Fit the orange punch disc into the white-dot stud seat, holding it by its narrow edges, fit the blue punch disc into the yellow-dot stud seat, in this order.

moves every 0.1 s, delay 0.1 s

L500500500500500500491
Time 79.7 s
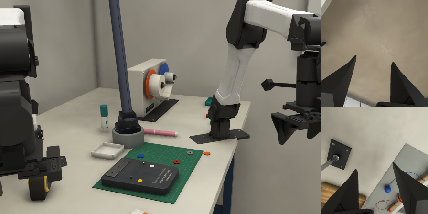C517 R441578380501600499594500535075 L580578433500600500593500536075

L494500506500496500500
L484501516500490500484
L473503527500484500500
L463507535500482500491
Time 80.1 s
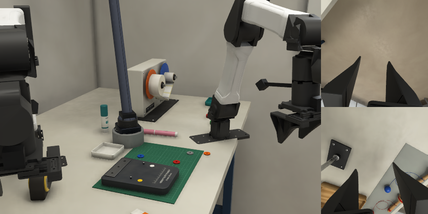C517 R441578380501600499594500535075 L576578437500600500590500543057

L458511541500482500500
L457513544500482500492
L457515544500481500500
L456518542500481499491
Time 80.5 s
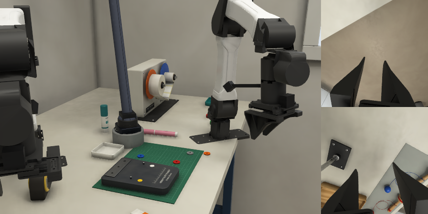C517 R441578380501600499594500535075 L561583452500600500579500561040

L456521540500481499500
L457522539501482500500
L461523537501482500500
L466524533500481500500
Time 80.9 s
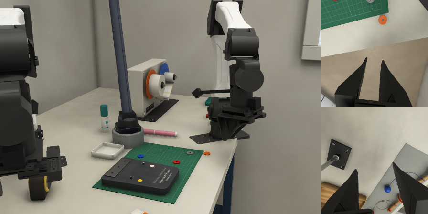C517 R441578380501600499594500535075 L545590467500600500562500579031

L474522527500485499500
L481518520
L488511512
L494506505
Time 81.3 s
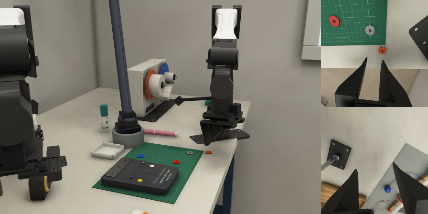C517 R441578380501600499594500535075 L536598476500600500549500587031

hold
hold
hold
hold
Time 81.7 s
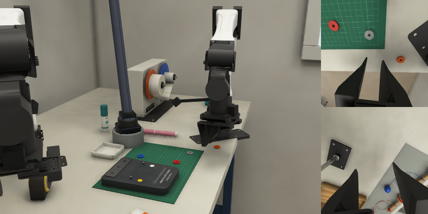C517 R441578380501600499594500535075 L535598477500600500549500587031

hold
L509501501501506501500
L518501503502514502500
L527502510503519503500
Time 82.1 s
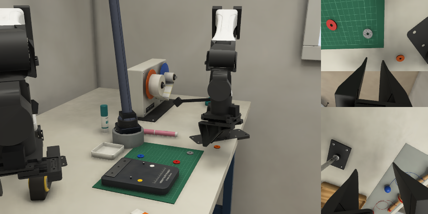C517 R441578380501600499594500535075 L537599477499600501553499585031

L530504519503520504500
L523506527504521504500
L512508530504520504500
L502507524503514503500
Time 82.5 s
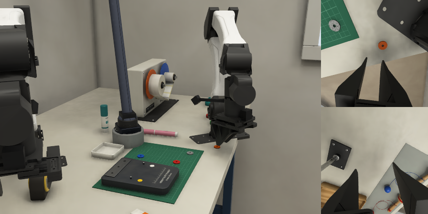C517 R441578380501600499594500535075 L546600484496600506573499569031

L498505516
L498503509
L499501504
L499500502
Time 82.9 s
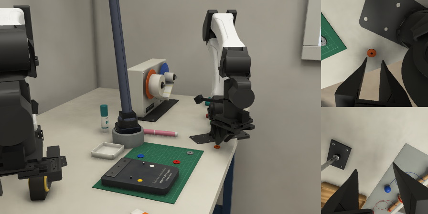C517 R441578380501600499594500535075 L546602490495600508578499562031

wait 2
L498501501
hold
L498501501500500501500
hold
L499500500
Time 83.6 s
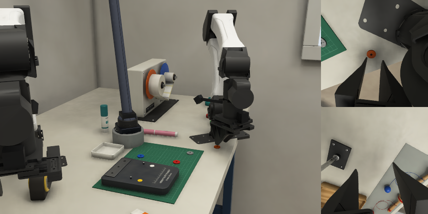C517 R441578380501600499594500535075 L546602490495600508579499562031

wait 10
L497501499499508502500
L494502499498515503500
L493503500497520503500
L493504501497520503500
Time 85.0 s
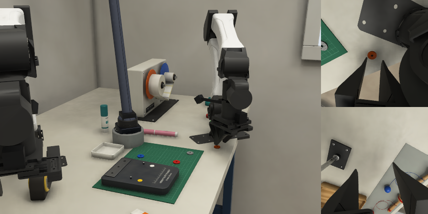C517 R441578380501600499594500535075 L545603490494600508583501555031

L495503501498514502500
hold
hold
hold
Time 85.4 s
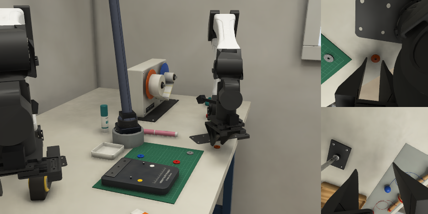C517 R441578380501600499594500535075 L543604490493600506592504539031

L500503500500501500500
L501505500501501500500
L501506500
L501506500
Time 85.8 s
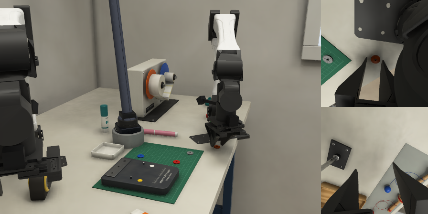C517 R441578380501600499594500535075 L543605490493599507592504538031

L500505500
L500504499
hold
L500503499500500500494
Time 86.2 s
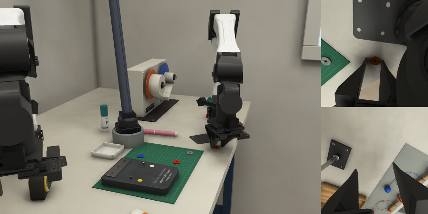C517 R441578380501600499594500535075 L543606491493599508592503538031

hold
L500502499499500500500
L500502499499500500494
hold
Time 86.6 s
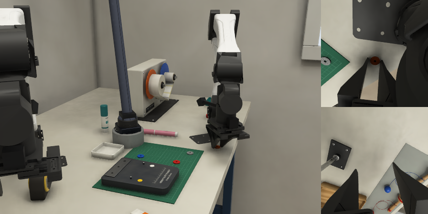C517 R441578380501600499594500535075 L544606491493599508592503538021

L500503499499500500494
hold
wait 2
L500502499500500500494
hold
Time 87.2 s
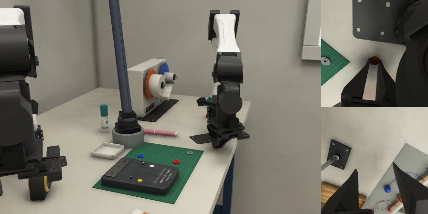C517 R441578380501600499594500535075 L544606491493599508592503538019

hold
L497495495499503500500
L493487490499506500500
L483480481499508500500
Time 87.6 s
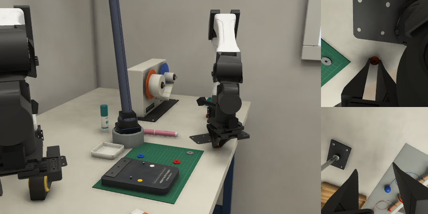C517 R441578380501600499594500535075 L543605490493599508593503536019

L472478473500508500500
L462480467500508500500
L457484464500509500500
L453488463500509500500
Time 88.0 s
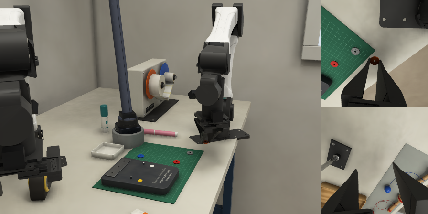C517 R441578380501600499594500535075 L532597480494599509597503525019

L451491462500508500500
L451495462500508500500
L451499462500508500500
L450503464500509500500
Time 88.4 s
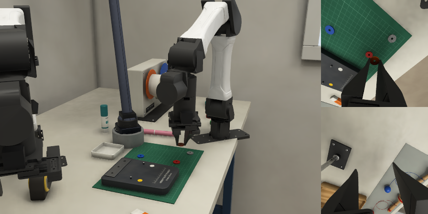C517 R441578380501600499594500535075 L514594466496599509599503514019

L450506466500509500500
L456507471500509500500
L465507478500508499500
L476506485
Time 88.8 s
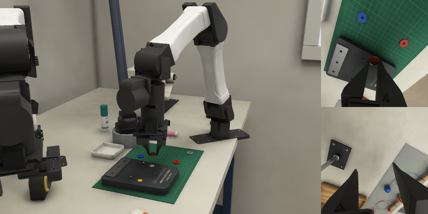C517 R441578380501600499594500535075 L497596454496600509600503503019

L486506491
L493504496500501500500
hold
L500500499
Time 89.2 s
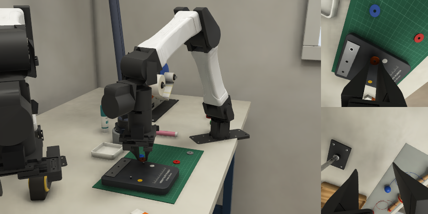C517 R441578380501600499594500535075 L492597451497600509600503500019

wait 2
L502503499
L503504498
L502504499
hold
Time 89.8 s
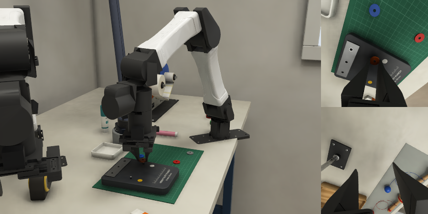C517 R441578380501600499594500535075 L492598451497600509600503500019

hold
hold
L502502500
hold
hold
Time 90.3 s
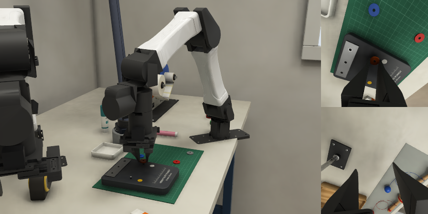C517 R441578380501600499594500535075 L493598451497600509600503500019

hold
L500502500
L500503500
L500504500
L500505500
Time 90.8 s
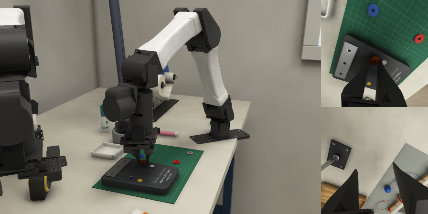C517 R441578380501600499594500535075 L493599451497600509600503500019

hold
hold
hold
L501504499
L501506499
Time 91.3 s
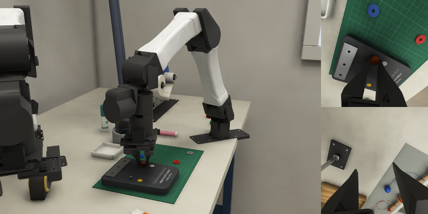C517 R441578380501600499594500535075 L492600451497600509600503500019

hold
L501504499
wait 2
L500504499500501499512
hold
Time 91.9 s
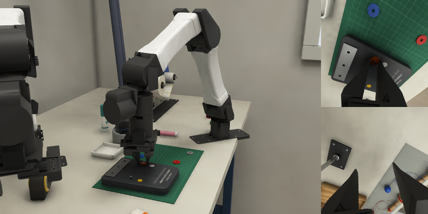C517 R441578380501600499594500535075 L493601451497600509600503500019

hold
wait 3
L503498501500507499500
L503491504500514499500
L501483514499518499500
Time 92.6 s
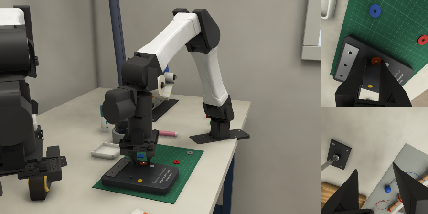C517 R441578380501600499594500535075 L492600452496599510600504498031

L499479527499519499500
L496486539499519500500
L496499545500519500500
L497512539500519500500
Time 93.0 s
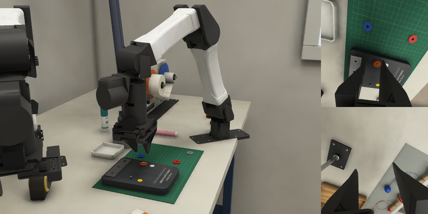C517 R441578380501600499594500535075 L491594460499600510597504475031

L498519529499519500500
L499519516499519500500
L500514508500518500500
L500508502500512500500
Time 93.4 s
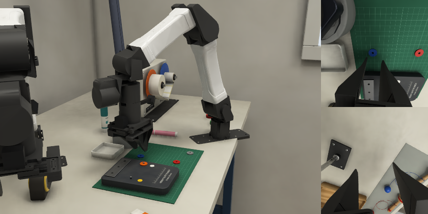C517 R441578380501600499594500535075 L490600472501600510588504452031

hold
hold
hold
L501507501500501500500
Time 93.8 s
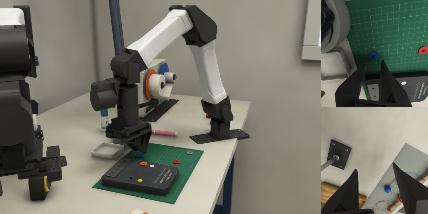C517 R441578380501600499594500535075 L490602473502600510583504444031

L500512502500501501500
L500512501
L500509500
L500506501
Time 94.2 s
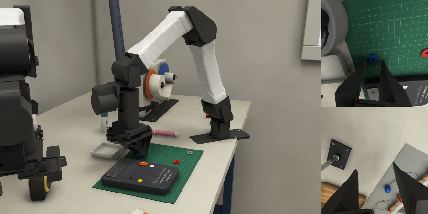C517 R441578380501600499594500535075 L490604473501600510582505444031

L500504501
L500503501500500500494
hold
L501503500500501499494
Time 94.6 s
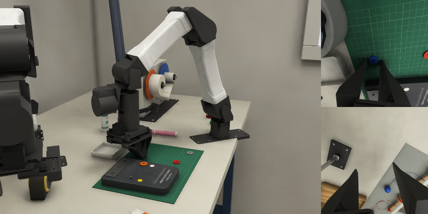C517 R441578380501600499594500535075 L490606473500600510582505444025

hold
L501503499500501499494
hold
hold
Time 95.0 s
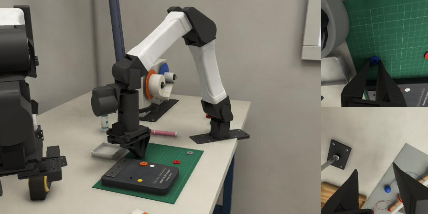C517 R441578380501600499594500535075 L490606474500599510582506444019

hold
L501495496499500500500
L501486491
L499477478
L497473463499501501500
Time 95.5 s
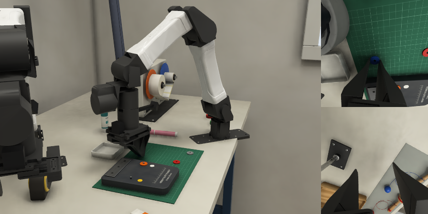C517 R441578380501600499594500535075 L490603472500600510583505444019

L495478451
L495485445
L494492441500500500500
L494497443
